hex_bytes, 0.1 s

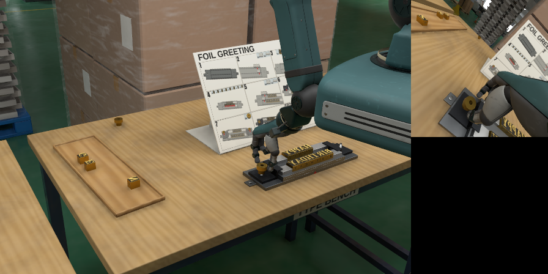R 159 556 1017, -1 100 0, -53 0 85, 22, tips 15 21 124, 15 73 126, 6 43 74. Base. Camera 1450, 1 43 90, 100 -1 0

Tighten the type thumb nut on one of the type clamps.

85E8028028058327FEC67800800800800800800800800800800800800
